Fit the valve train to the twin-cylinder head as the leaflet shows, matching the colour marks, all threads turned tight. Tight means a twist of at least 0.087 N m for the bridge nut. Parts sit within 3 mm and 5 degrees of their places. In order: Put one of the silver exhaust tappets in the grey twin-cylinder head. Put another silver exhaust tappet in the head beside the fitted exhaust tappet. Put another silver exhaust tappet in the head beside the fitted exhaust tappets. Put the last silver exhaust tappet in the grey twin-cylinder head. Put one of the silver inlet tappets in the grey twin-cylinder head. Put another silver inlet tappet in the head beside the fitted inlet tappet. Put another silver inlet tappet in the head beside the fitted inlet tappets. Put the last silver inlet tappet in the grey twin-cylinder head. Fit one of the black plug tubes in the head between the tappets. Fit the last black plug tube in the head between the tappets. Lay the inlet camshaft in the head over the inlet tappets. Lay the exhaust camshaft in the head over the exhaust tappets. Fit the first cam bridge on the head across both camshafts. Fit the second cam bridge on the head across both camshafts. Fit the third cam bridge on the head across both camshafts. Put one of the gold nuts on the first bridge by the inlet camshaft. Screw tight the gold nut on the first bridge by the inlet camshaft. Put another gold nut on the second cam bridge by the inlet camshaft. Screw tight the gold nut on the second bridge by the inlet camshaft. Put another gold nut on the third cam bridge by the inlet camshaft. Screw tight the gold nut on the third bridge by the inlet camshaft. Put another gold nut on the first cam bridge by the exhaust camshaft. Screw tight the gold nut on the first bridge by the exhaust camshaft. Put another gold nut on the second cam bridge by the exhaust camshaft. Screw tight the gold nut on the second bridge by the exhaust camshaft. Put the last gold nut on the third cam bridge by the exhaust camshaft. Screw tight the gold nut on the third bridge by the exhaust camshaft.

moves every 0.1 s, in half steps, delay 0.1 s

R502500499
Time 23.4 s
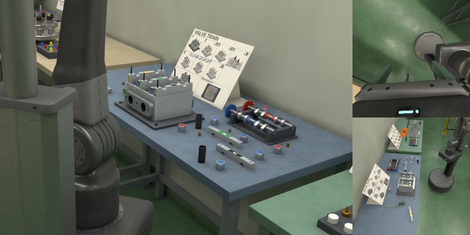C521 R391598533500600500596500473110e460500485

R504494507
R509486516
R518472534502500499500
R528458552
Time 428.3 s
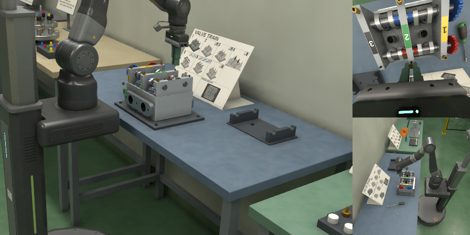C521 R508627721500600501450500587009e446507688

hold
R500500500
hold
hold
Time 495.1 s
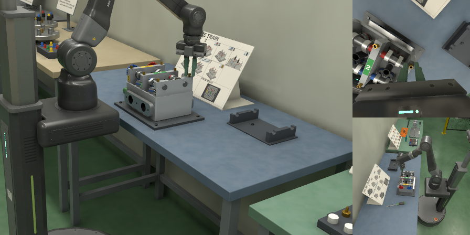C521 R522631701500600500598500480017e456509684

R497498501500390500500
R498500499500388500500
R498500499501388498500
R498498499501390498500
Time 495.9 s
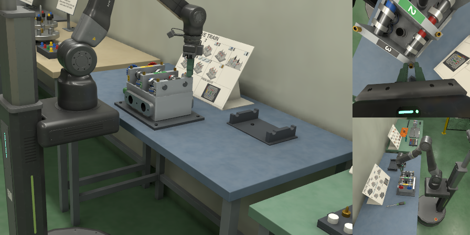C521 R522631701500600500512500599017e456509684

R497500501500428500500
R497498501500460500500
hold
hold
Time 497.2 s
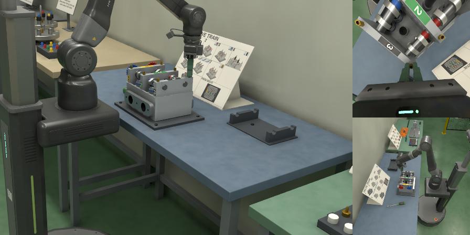C521 R522631701500600500534500594009e456509684

R497498501500618500500
R499498502500618500500
R499498502500618500500
R499498502501618498500
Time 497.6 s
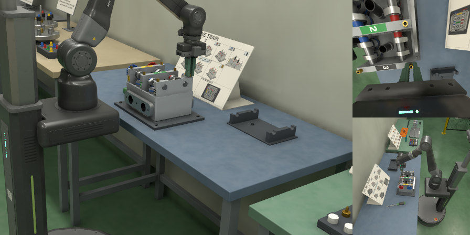C521 R522631701500600500589500545009e456509684

R499498502501618498500
R499498502500616500500
R499498502500616500500
R499498502500618500500
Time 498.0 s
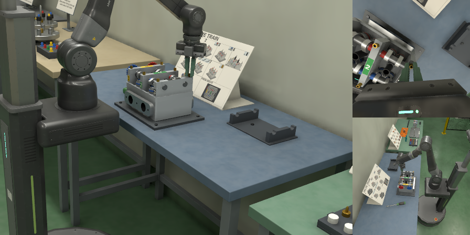C521 R522631701500600500592500461009e456509684

R499498502501618498500
R500498500501618498500
R500498500500618500500
R500498500500616500500
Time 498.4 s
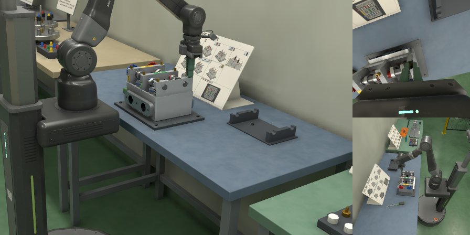C521 R522631701500600500529500404009e456509684

R500498500500616500500
R500498500501616498500
R500498500501616498500
R500498500500616500500
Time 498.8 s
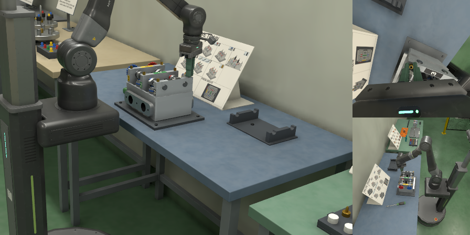C521 R522631701500600500445500416009e456509684

R500498500500616500500
R500498500500616500500
R498498499500610500508
R498498499500570500500
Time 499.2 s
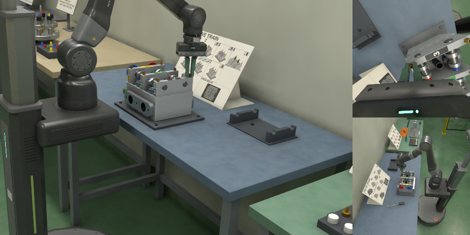C521 R522631701500600500401500488009e456509684

R498498499500528500500
hold
hold
R498498499500500500500
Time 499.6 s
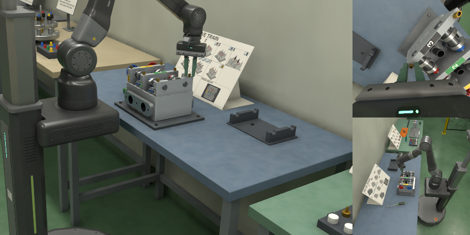C521 R522631701500600500402500520017e456509684

hold
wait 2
R497500501500454500500
R497500501500408500500
R498500499500390500500
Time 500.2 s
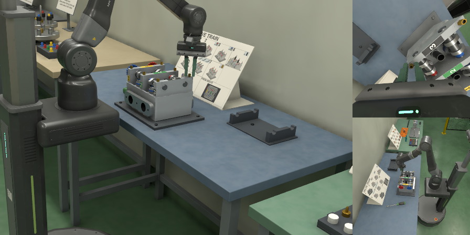C521 R522631701499600500401499487017e456509684

R498498499500388500500
R498498499500388500500
R498498499500390500500
R498500499500390500500
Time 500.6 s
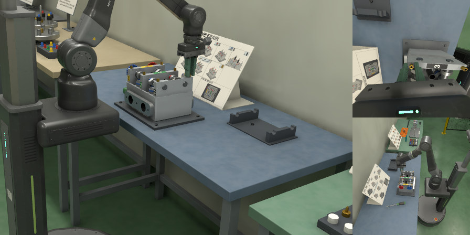C521 R522631701500600499443499418017e456509684

R497500501500390500500
R497498501500388500500
R498498499500388500500
R498498499500390500500
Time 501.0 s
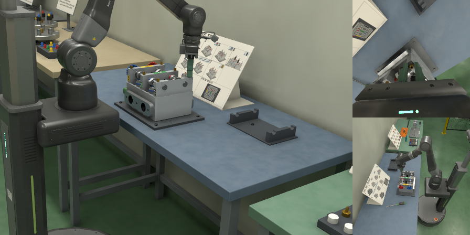C521 R522631701500600500512500401017e456509684

R498500499500390500500
R498498499500388500500
R498498499500388500500
R498498499500390500500
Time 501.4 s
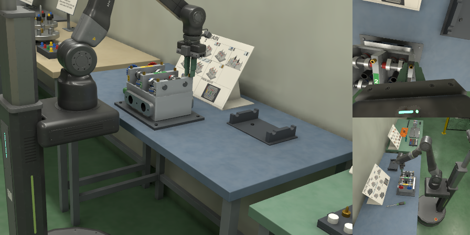C521 R522631701500600500582500442017e456509684

R497500501500390500500
R497500501500388500500
R498498499500388500500
R498498499500390500500
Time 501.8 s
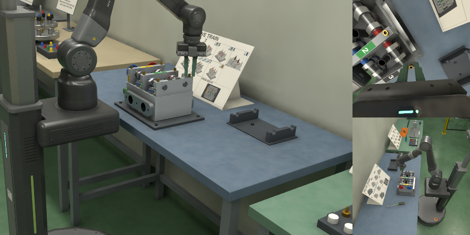C521 R522631701500600500598500521017e456509684

R498498499500390500500
R498500499500390500500
R498500499500388500500
R498498499500388500500
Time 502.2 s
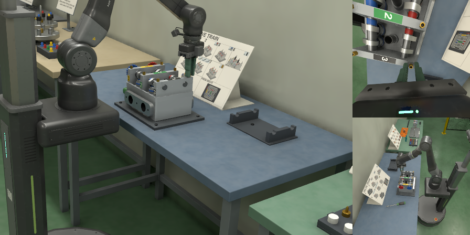C521 R522631701500600500551500586017e456509684

R497498501500392500490
R497498501500408500500
R498500499500428500500
R498500499502460501500
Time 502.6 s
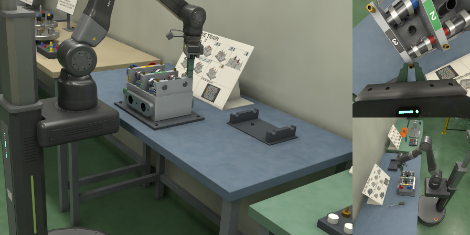C521 R522631701500600499474501597010e456509684

hold
R497500501501498498500
R497500501501500498497
hold
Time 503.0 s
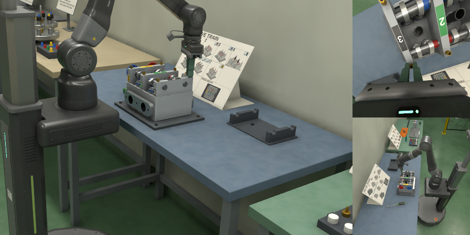C521 R522631701500600500468500595009e456509684

hold
R497500501500548500500
R497500501500596500500
R497500501500616500500
R497500501500618500500
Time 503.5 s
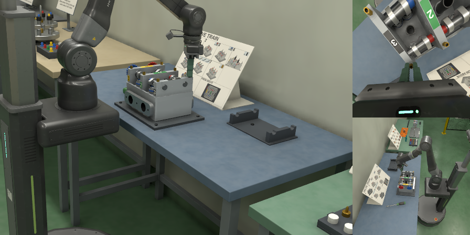C521 R522631701500600500502500600009e456509684

R497500501500618500500
R497500501500616500500
R499500502500616500500
R499500502500618500500
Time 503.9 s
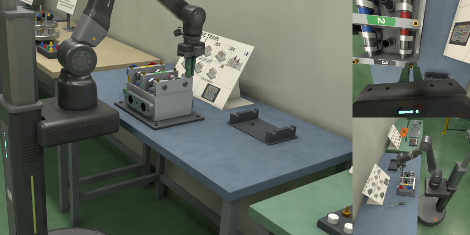C521 R522631701500600500578500563009e456509684

R499500502500618500500
R499500502500616500500
R499500502500616500500
R499500502501616498500
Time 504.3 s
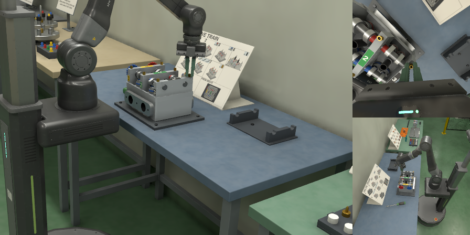C521 R522631701500600500598500481009e456509684

R499500502501616498500
R499500502500618500500
R500500500500618500500
R500500500500616500500
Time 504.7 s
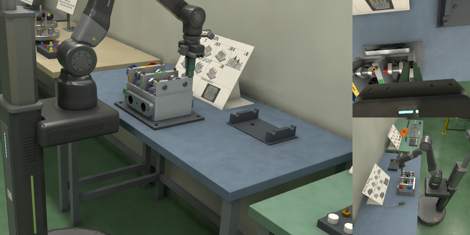C521 R522631701500600500539500408009e456509684

R500500500500616500500
R500500500501616498500
R500500500501616498500
R500500500500616500500
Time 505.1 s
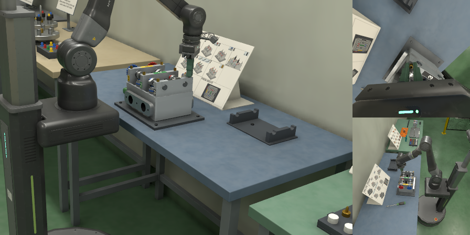C521 R522631701500600500464500407009e456509684

R500500500500616500500
R500500500500616500500
R500500500500616500500
R498500499500608500508
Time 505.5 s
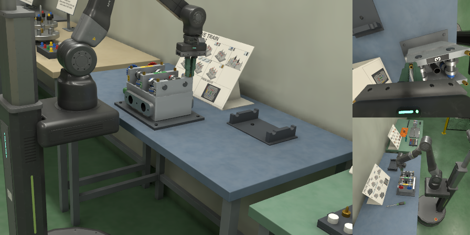C521 R522631701499600500406499467009e457510684

R498500499498570499500
R498500499498528499500
hold
R498498499501502498500
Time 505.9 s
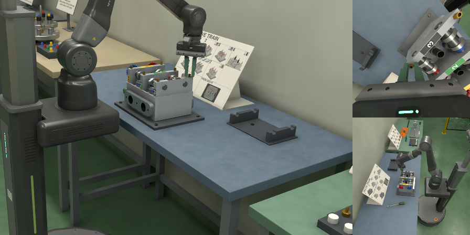C521 R522632701499600499402500519017e457510684

hold
hold
hold
hold
R497500501500452500500
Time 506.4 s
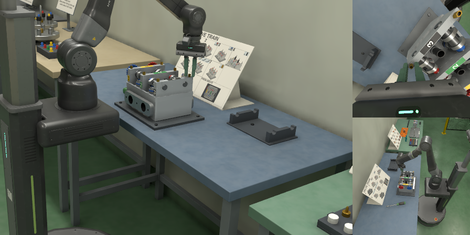C521 R522631701500600500402500520017e456509684

R497500501500406500500
R498498499500390500500
R498498499500390500500
R498498499500390500500
